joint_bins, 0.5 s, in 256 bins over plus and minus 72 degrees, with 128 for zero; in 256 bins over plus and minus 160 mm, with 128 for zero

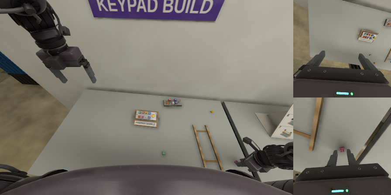R joints 84 115 -123 107 -52 -8 -126, 185 -533 33, 0 0 -100, 42 -91 0, 30. L joints -17 141 35 108 -78 48 137, 431 274 432, 0 0 -100, 0 -100 0, 110. Torso joints 850. Base. Head 0 51. Camera 128 -2 695, 62 0 -78, 0 -100 0

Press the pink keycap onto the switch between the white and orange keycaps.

128 124 121 124 135 129 124 70 128 128 128 128 128 128 128 255 128 128 128 128 128 128
